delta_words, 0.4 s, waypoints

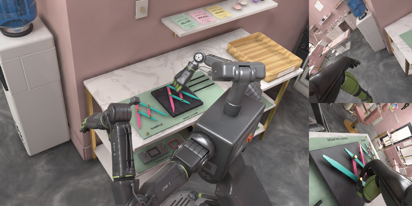R 227 1241 1419, -22 96 17, -60 1 -80, 2, tips 18 34 106, 19 58 108, 7 43 68, -10 41 60, -22 40 55. L -132 933 793, 0 100 0, 78 0 -62, 96, tips 15 12 123, 21 -106 124, 4 -106 125, -13 -107 122, -28 -104 102. Base. Camera 1289, 5 69 72, 100 -7 0

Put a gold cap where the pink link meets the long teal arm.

R down 6 tipaway 0 close 2t500502499i500497498m500500500r500500500l500500500 L right 0 tipaway 0 B500500500
